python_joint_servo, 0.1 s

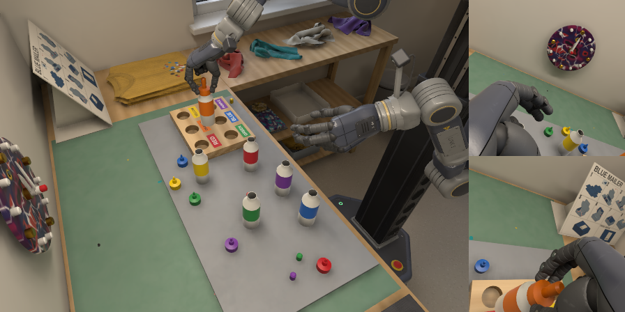R joints 55 98 -94 98 61 -76 81, 548 -292 236, 0 1 -100, 85 -52 -1, 24, tips 15 25 124, 25 63 125, 6 64 126, -10 43 56, -22 42 51. L joints -20 7 4 135 11 -74 65, 437 24 300, 34 -83 -45, -93 -38 0, 58, tips 15 -10 124, 24 -83 125, 6 -84 125, -10 -40 66, -21 -39 59. Torso joints 630. Base. Camera 804 423 731, -31 -63 -71, -89 45 -1
right.servo_j([0.956, 1.714, -1.643, 1.713, 1.070, -1.324, 1.407])
right.gripper.move(0.024)
right.move_thumb(0.015, 0.025, 0.124)
right.move_index(0.025, 0.063, 0.125)
right.move_middle(0.006, 0.064, 0.126)
right.move_ring(-0.010, 0.043, 0.056)
right.move_little(-0.022, 0.042, 0.051)
left.servo_j([-0.347, 0.121, 0.069, 2.363, 0.194, -1.292, 1.142])
left.gripper.move(0.058)
left.move_thumb(0.015, -0.010, 0.124)
left.move_index(0.024, -0.083, 0.125)
left.move_middle(0.006, -0.084, 0.125)
left.move_ring(-0.010, -0.040, 0.066)
left.move_little(-0.021, -0.039, 0.059)
torso.move(0.630)
base.move(0.000, 0.000, 0.000)

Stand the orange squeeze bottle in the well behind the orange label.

right.servo_j([1.021, 1.680, -1.658, 1.648, 1.073, -1.207, 1.241])
right.gripper.move(0.008)
right.move_thumb(0.017, 0.048, 0.117)
right.move_index(0.022, 0.049, 0.120)
right.move_middle(0.006, 0.054, 0.122)
left.servo_j([-0.158, 0.240, 0.197, 2.275, 0.642, -1.479, 0.836])
left.move_thumb(0.015, -0.011, 0.124)
base.move(0.000, 0.000, 0.001)
